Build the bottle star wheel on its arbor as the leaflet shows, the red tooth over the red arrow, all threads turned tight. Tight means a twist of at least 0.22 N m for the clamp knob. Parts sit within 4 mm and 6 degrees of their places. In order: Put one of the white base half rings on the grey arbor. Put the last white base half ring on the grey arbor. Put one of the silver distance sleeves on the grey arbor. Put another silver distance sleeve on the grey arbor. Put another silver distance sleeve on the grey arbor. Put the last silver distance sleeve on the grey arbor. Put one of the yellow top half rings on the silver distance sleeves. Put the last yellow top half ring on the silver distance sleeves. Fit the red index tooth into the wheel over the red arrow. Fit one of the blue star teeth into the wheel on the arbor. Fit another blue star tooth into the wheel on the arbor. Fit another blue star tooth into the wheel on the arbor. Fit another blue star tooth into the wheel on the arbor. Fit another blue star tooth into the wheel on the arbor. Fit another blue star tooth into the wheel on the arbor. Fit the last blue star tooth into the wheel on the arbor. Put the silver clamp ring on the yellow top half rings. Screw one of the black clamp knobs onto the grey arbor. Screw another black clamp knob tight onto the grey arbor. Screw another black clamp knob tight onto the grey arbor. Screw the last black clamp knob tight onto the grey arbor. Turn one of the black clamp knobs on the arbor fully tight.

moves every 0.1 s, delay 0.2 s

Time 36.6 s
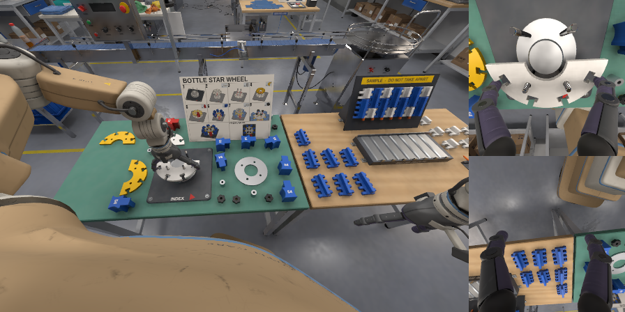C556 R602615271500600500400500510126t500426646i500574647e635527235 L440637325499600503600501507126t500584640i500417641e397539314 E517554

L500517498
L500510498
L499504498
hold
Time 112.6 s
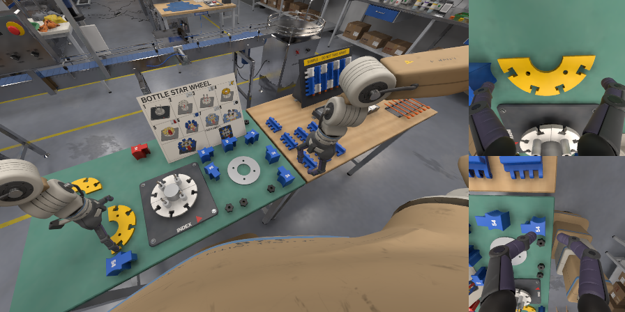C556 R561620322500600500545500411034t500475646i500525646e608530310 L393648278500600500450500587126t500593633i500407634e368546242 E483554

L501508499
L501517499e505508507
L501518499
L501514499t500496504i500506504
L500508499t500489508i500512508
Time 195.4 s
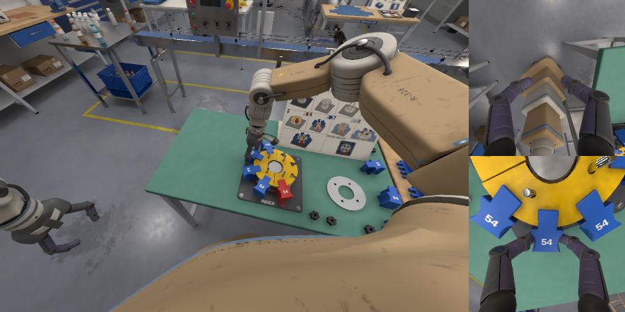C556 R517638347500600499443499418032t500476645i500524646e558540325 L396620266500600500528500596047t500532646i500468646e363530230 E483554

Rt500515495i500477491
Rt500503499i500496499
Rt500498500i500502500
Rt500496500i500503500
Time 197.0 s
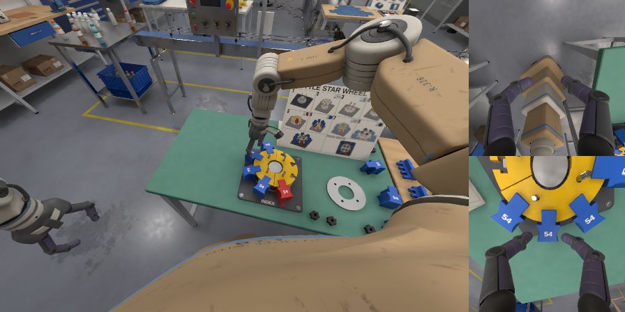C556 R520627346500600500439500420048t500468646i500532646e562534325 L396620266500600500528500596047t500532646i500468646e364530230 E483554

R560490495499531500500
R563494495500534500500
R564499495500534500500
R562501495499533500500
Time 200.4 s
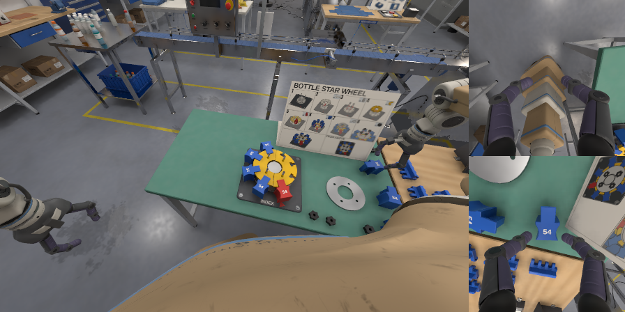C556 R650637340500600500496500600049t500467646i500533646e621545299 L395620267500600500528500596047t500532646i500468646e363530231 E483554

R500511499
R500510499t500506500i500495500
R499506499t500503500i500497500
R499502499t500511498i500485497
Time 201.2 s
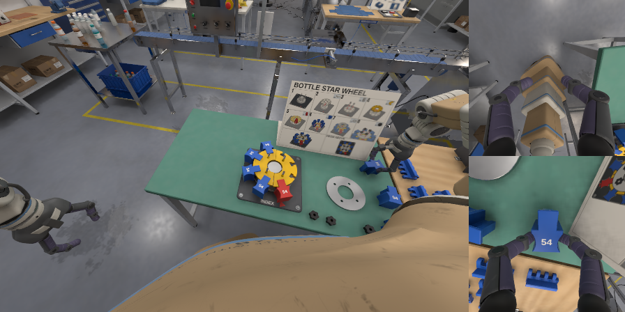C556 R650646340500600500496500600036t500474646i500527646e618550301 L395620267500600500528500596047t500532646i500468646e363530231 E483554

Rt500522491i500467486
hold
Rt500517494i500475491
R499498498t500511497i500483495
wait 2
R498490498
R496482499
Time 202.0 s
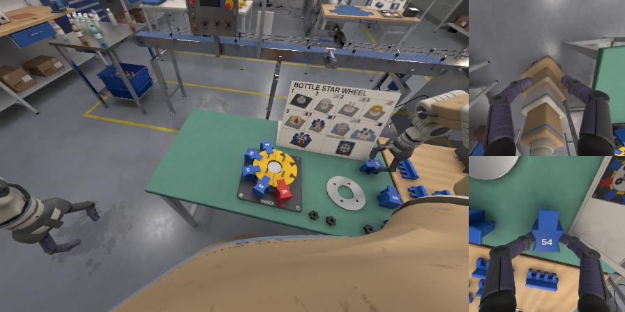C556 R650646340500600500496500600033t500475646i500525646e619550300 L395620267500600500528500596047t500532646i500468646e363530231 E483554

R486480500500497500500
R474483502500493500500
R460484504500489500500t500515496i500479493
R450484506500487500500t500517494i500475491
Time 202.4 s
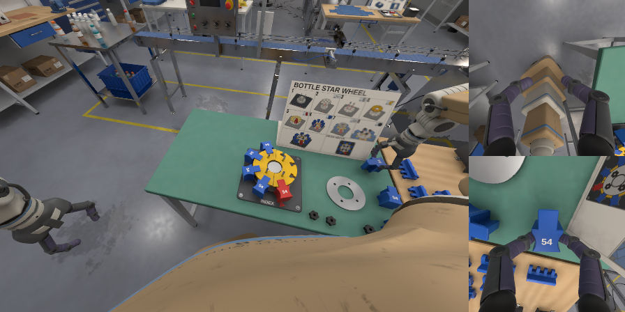C556 R648641340500600500494500600033t500475646i500525646e621546298 L395620267500600500528500596047t500532646i500468646e363530230 E483554

R444484507500485500500t500520493i500472489
R444485507500485501500t500522491i500468486
R443485507499485501500t500524490i500465484
R443485507499485501500t500525489i500463482e487492517
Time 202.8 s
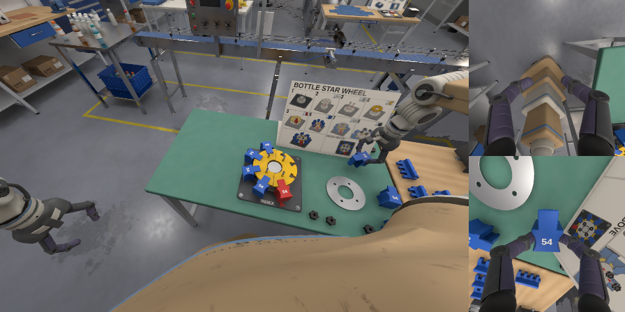C556 R628635343501600500475500597032t500476646i500525646e625541294 L395620267500600500528500596047t500532646i500468646e363530231 E483554

R442485507500484501500t500525490e485491519
R444485507500485501500e480492521
R443484507499485500500
R442484507499484501500e471489527
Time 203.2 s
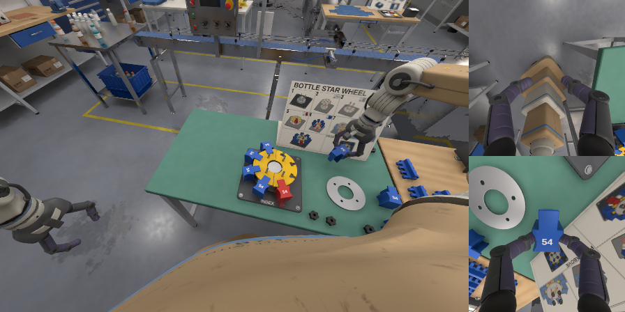C556 R604629346501600501454500589032t500476645i500525646e620538300 L396620267500600500528500596047t500532646i500468646e363530231 E483554

R443485507500484501500e468485526
R445485507500485501500e465485525
R444484507500485500500e462485524
R446486507500485500500e459486522
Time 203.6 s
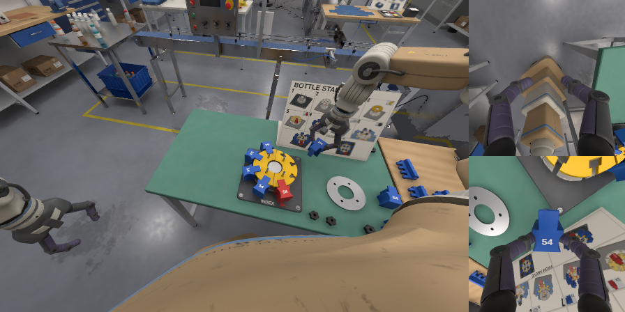C556 R580623350500600500434500575032t500476645i500525646e609533310 L396620267500600500528500596047t500532646i500468646e363530230 E483554

R457494505500488501500
R469501503500492501500
R485510501500496501500
R496515500
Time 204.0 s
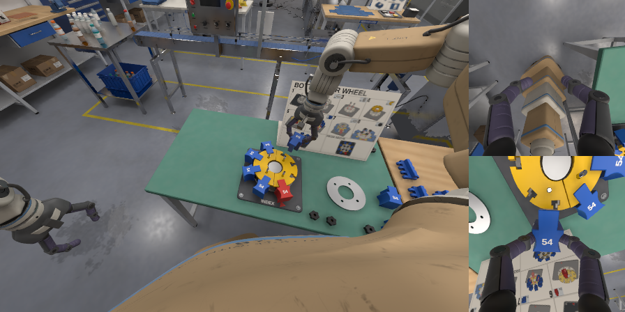C556 R558618352501600500420500560032t500476645i500525646e594528318 L396620267500600500528500596047t500532646i500468646e363530230 E483554

R501511499
hold
hold
hold
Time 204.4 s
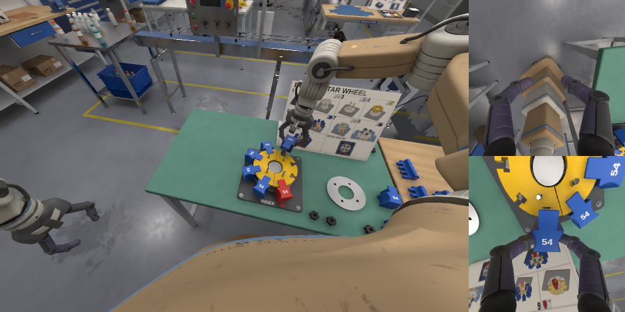C556 R554624353500600500418500557032t500476645i500525646e590531320 L396620266500600500528500596047t500532646i500468646e363530230 E483554

hold
hold
R502499499
hold
hold
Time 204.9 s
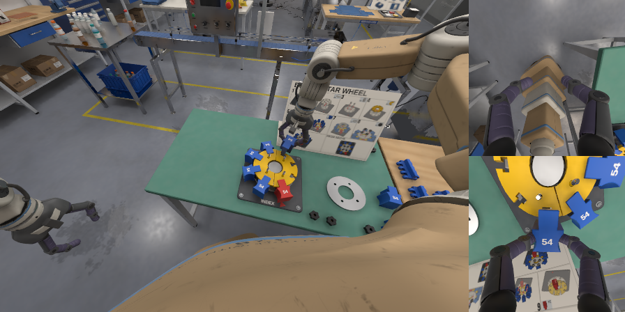C556 R554624353500600500418500557032t500476645i500525646e591531320 L396620266500600500528500596047t500532646i500468646e363530230 E483554

hold
R501501499500499500500
R501504498
R501505498
R501505499
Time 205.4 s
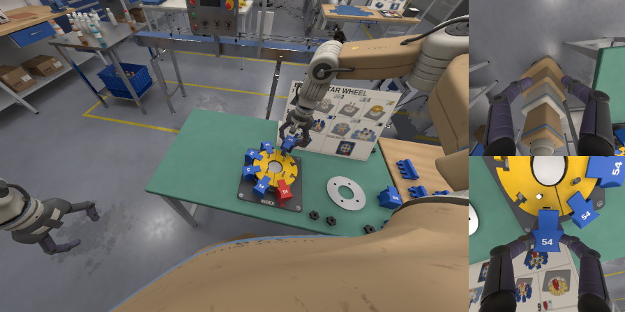C556 R554624353500600500418500557032t500476645i500525646e591531320 L396620266500600500528500596047t500532646i500468646e363530230 E483554

R500510499500500501500
R500515499
R501518499500500500500
R500519499
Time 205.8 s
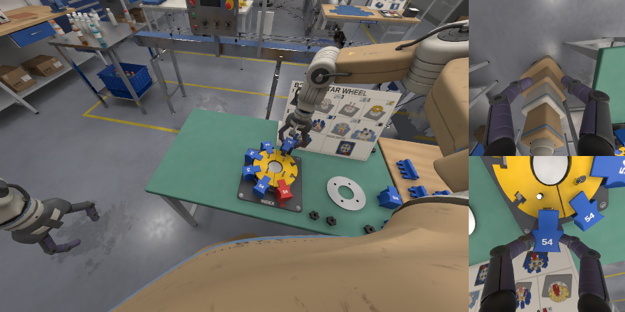C556 R554628353499600499418500557032t500476645i500525646e591534320 L396620267500600500528500596047t500532646i500468646e363530230 E483554

R500514498
R501509498
R501503499
hold
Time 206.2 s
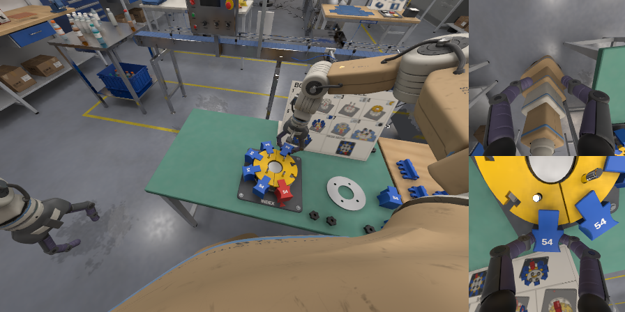C556 R554636353499600499418500557032t500476645i500525646e589539321 L396620266500600500528500596047t500532646i500468646e363530230 E483554

hold
Rt500518493i500471488
Rt500506498i500489497
Rt500499500i500501500
Rt500497500i500503500
Rt500496500i500505500
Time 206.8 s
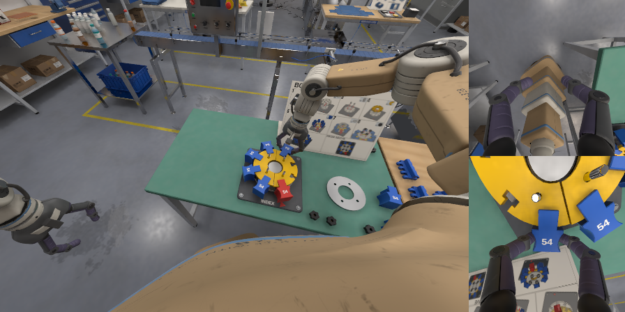C556 R554638353499600499418500557033t500475646i500525646e589539321 L396620266500600500528500596047t500532646i500468646e363530230 E483554

Rt500493500i500506500
hold
Rt500497500i500503500
R501498499
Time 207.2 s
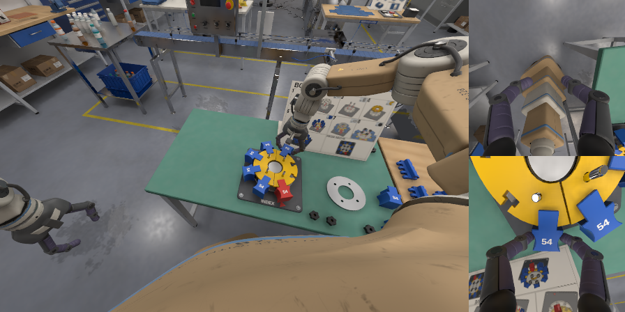C556 R554637353499600499418500557045t500469646i500530646e589539321 L396620266500600500528500596047t500532646i500468646e363530230 E483554

R501490499
R501481499
R502477499500499500500
R506478499500496500500t500499500e502485498
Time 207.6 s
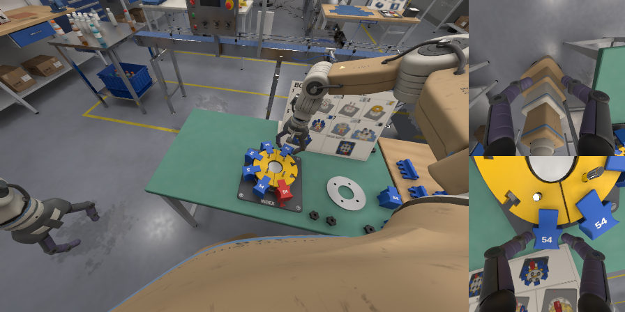C556 R555635353499600499418500557048t500467646i500532646e589538321 L396620266500600500528500596047t500532646i500468646e363530230 E483554

R520482501500488500500
R536486503500479500500
R550488505500472499500
R557487507500467499500
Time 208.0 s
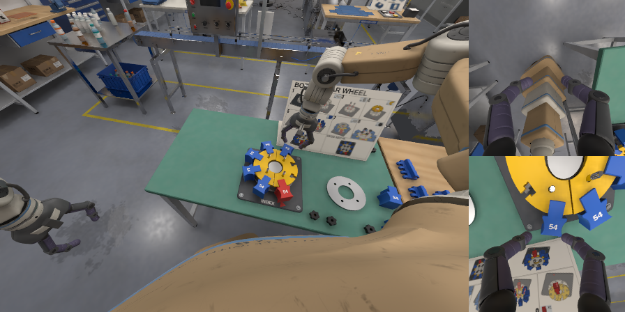C556 R563626354499600500409499541049t500467646i500532646e596531318 L396620266500600500528500596047t500532646i500468646e363530230 E483554

R560487507500465500500
R555488506501467500500
R543491504501474499500
R531493502501481498500e506502496
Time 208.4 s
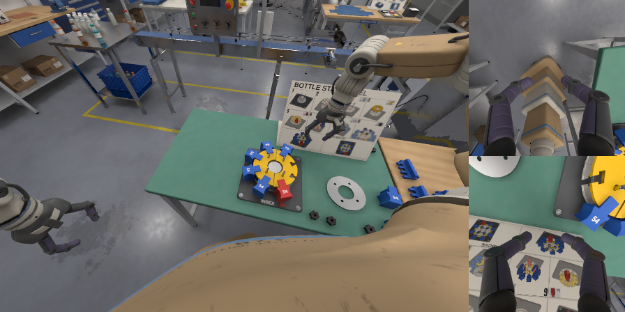C556 R585622357499600499400499500049t500467646i500532646e604529313 L396620267500600500528500596047t500532646i500468646e363530230 E483554

R516495500500490499500
hold
hold
hold
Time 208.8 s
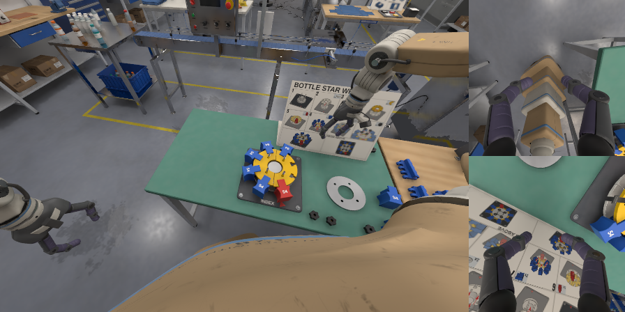C556 R596620359499600500403499476049t500467646i500532646e608529310 L396620267500600500528500596047t500532646i500468646e363530230 E483554

hold
hold
R499499499
hold
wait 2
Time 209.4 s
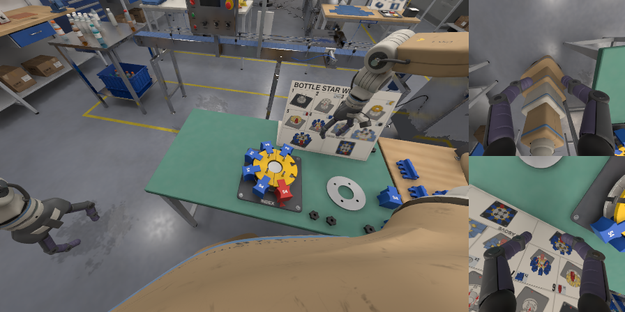C556 R596620359500600500403500476049t500467646i500532646e608529310 L396620267500600500528500596047t500532646i500468646e363530230 E483554

B500500496
B500501484
B499501468
B498501452
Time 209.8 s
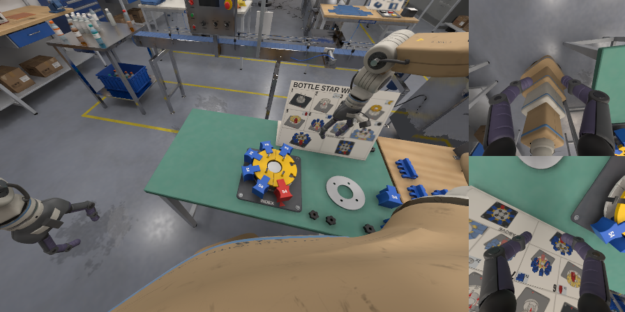C556 R596620359500600500403500476049t500467646i500532646e608529311 L396620267500600500528500596047t500532646i500468646e363530230 E483554

B498502442
B498503434
B498502434
B499502438
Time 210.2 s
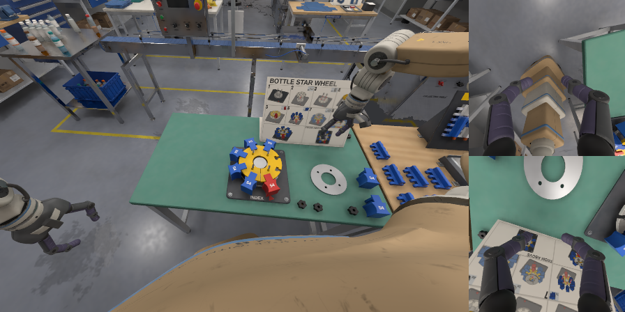C556 R596620359500600500403500476049t500467646i500532646e606529313 L396620266500600500528500596047t500532646i500468646e363530227 E483554

B499502448
B499501461
B499501477
hold
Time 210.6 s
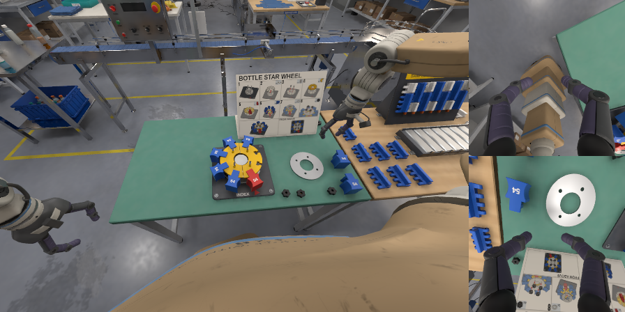C556 R596620359500600500403500476049t500467646i500532646e607529312 L396620267500600500528500596047t500532646i500468646e363530228 E483554

hold
hold
hold
hold
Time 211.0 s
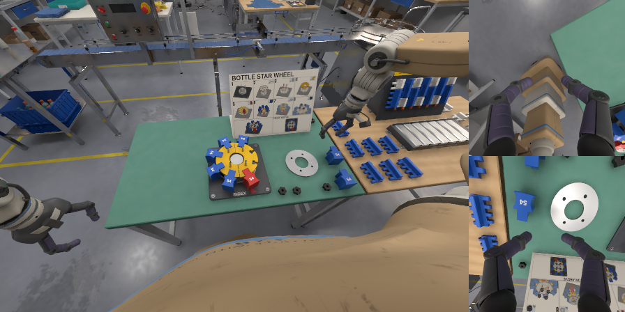C556 R596620359500600500403500476049t500467646i500532646e608529310 L396620267500600500528500596047t500532646i500468646e363530231 E483554

R509507495500503500500
R519516491500506500500e511513494
R529524487501509500500e514520490
R534528485501510500500e515521488
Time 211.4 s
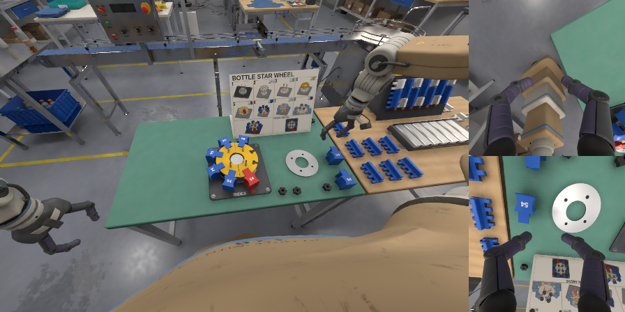C556 R598622358500600499402500479049t500467646i500532646e609530310 L396620267500600500528500596047t500532646i500468646e363530230 E483554

R529524487501509500500e511517490
R521517489500507499500
R511508494500504499500
hold
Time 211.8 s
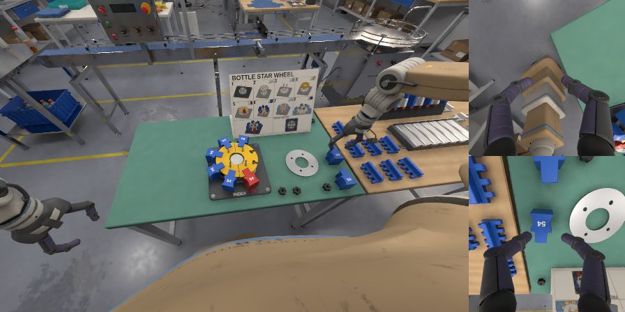C556 R611634353500600500400500493049t500467646i500532646e615538305 L396619267500600500528500596047t500532646i500468646e363530230 E483554

R500498499
hold
hold
hold
hold
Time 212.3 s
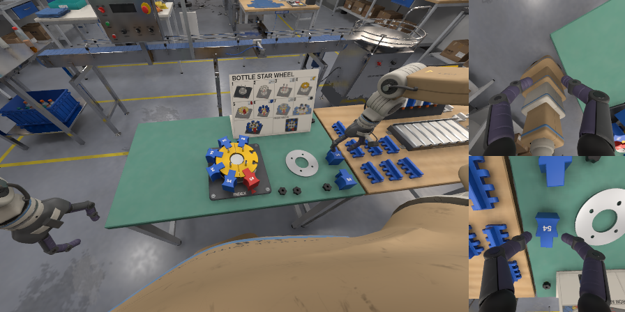C556 R613635352500600500400500495049t500467646i500532646e616539304 L396620267500600500528500596047t500532646i500468646e363530230 E483554

hold
R500498498
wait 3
R499506499
R499514499
R499515499
R499514499
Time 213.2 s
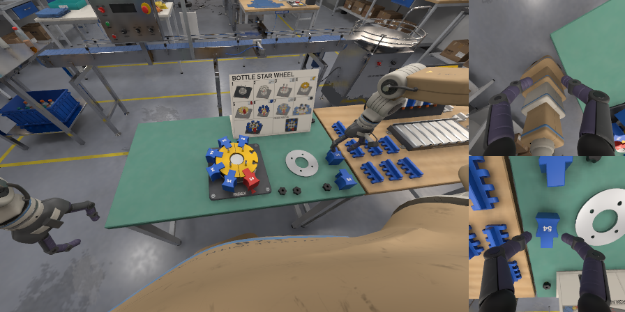C556 R613636352500600500400500495049t500467646i500532646e616540305 L396620267500600500528500596047t500532646i500468646e363530231 E483554

R499512499
R499510498t500505500i500495500
R500507498t500502500i500497500
R500503499t500510498i500485497
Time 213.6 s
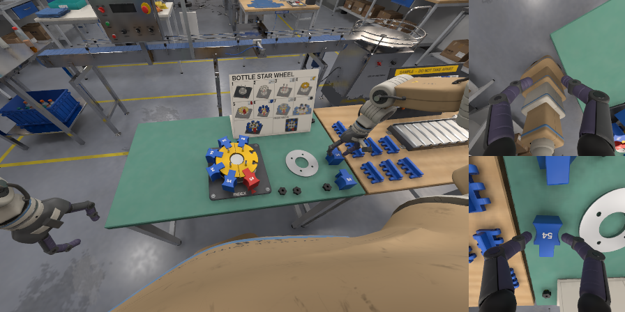C556 R613644352500600500400500495049t500467646i500532646e614544306 L396620267500600500528500596047t500532646i500468646e363530230 E483554

Rt500504500i500496500
Rt500504501i500501501
Rt500505500i500493499
Rt500515495i500477492
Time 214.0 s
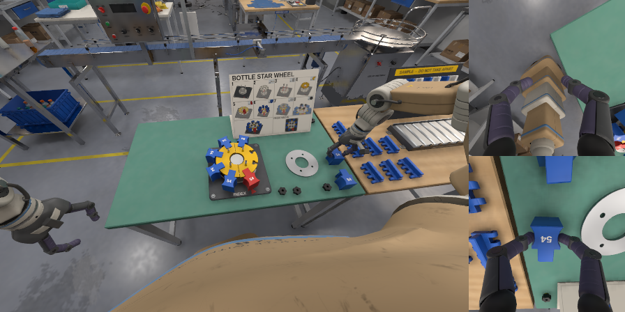C556 R613646352500600500400500495036t500473645i500525645e613544307 L396620267500600500528500596047t500532646i500468646e363530230 E483554

Rt500523491i500464484
Rt500523490i500465484
Rt500519493i500471489
Rt500513496i500481494
Rt500510497i500483495
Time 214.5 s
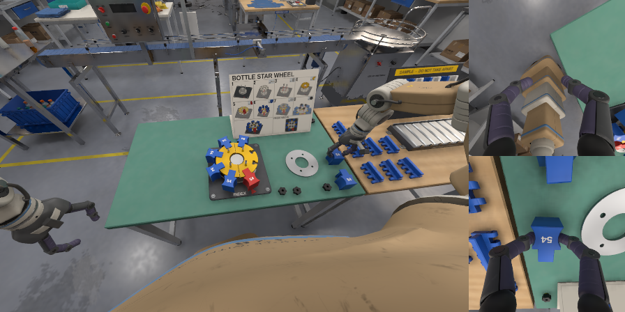C556 R613646352500600500400500495032t500475645i500524646e613544307 L396620267500600500528500596047t500532646i500468646e363530230 E483554

hold
R499497499t500511497
R499489499500499500500
R496481499500497500500
R485480499501491500500
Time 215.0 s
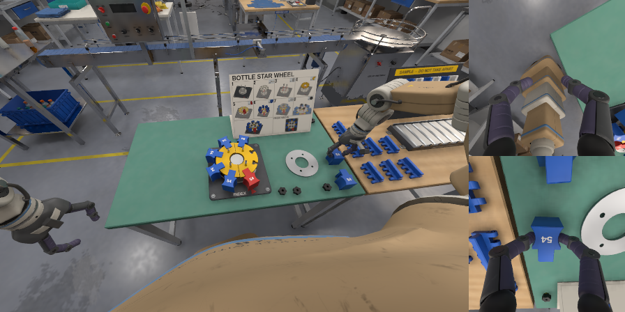C556 R613645352500600500400500494033t500475646i500524646e613544307 L396620267500600500528500596047t500532646i500468646e363530230 E483554

R472482499500482500500t500513496i500481494
R458483500500473500500t500516495i500477492
R446483501500465500500t500518494i500474490
R441483501500462500500t500521493i500470488e478487517
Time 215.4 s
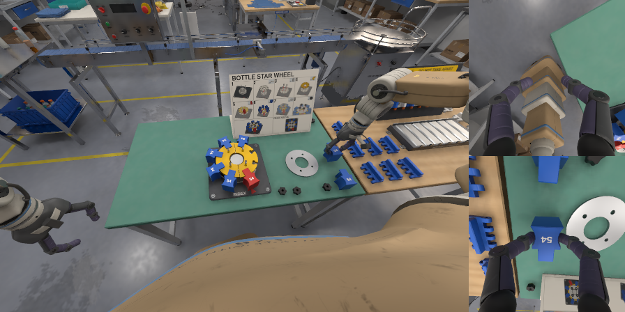C556 R604638353500600500403500475033t500475646i500524646e614540306 L396620267500600500528500596047t500532646i500468646e363530231 E483554

R440483500499461500500t500523491i500467485
R442483500499462500500t500525490i500464483
R441483500499462501500
R442483500500462501500
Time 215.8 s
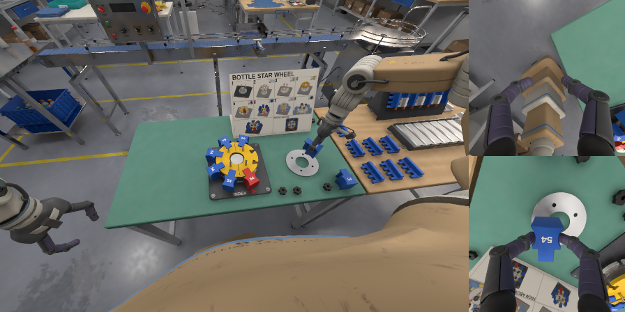C556 R579631353500600500432501427032t500475645i500524646e607535312 L396619266500600500528500596047t500532646i500468646e363529230 E483554

R442483500500462501500
R442483501500462500500
R441483501500462500500e450486514
R441483501500462501500e449484510
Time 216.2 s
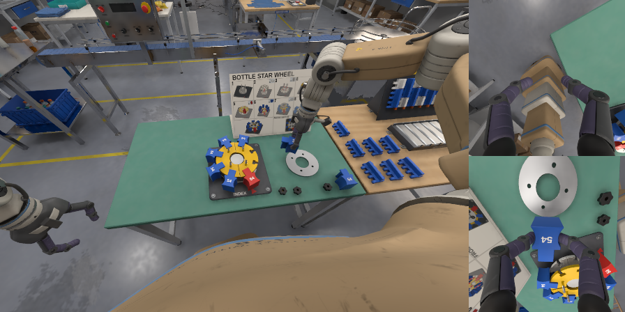C556 R554624353500600500483500402032t500475645i500524646e592530319 L396619266500600500528500596047t500532646i500468646e363529230 E483554

R444484500500463501500e450487506
R455491500500470500500
R467500500500477500500
R483510499500488501500
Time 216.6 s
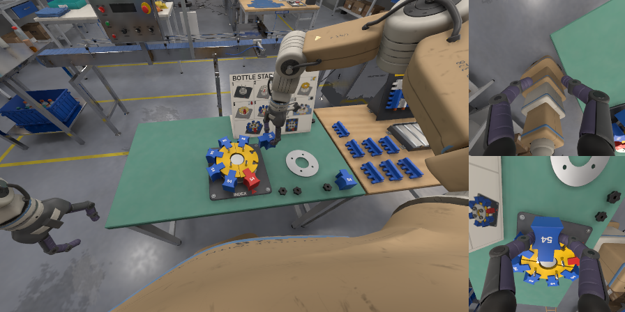C556 R530618353500600500537500407032t500475645i500524646e572524323 L396620266500600500528500596047t500532646i500468646e363530230 E483554

R496515499
R502511499
R502503499
hold
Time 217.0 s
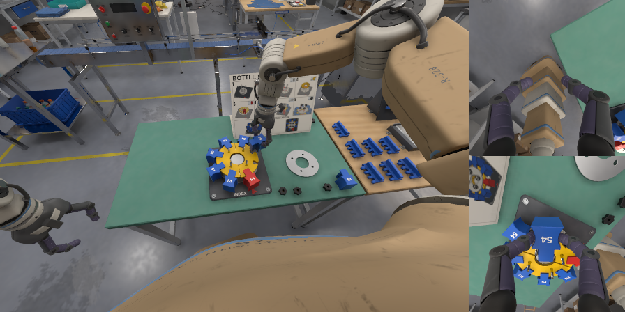C556 R523623353500600499551499414032t500475645i500524646e562527324 L396620266500600500528500596047t500532646i500468646e364530230 E483554

R501498499501500500500
hold
R501499499
hold
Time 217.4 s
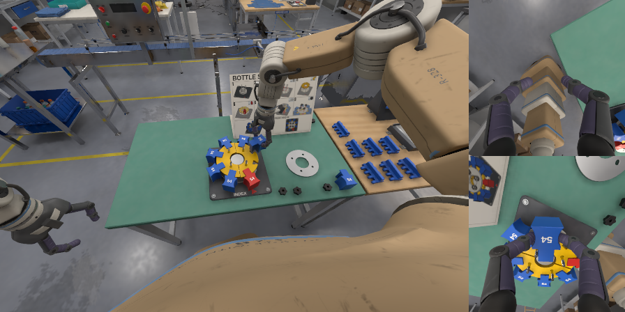C556 R523624354500600500551500414032t500475645i500524646e562527324 L396620266500600500528500596047t500532646i500468646e363530230 E483554

hold
R502499499
R503499499
hold
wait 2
